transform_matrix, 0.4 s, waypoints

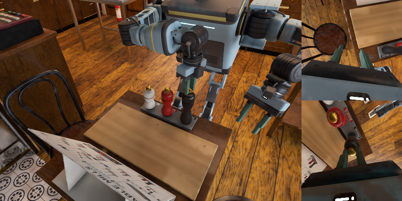R 445 100 966, 0 0 -100, -95 31 0, 24. L 503 337 946, 43 -21 -88, -43 -90 0, 50. Base. Camera 1007 301 1430, -61 -43 -66, -54 84 -5
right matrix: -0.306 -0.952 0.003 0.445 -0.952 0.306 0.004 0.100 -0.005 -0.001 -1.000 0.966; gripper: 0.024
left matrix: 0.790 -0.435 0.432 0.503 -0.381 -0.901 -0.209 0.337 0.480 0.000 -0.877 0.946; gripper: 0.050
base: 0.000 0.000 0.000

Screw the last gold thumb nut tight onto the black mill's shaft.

right matrix: -0.399 -0.917 0.001 0.445 -0.917 0.399 0.007 0.100 -0.007 0.001 -1.000 0.961; gripper: 0.001
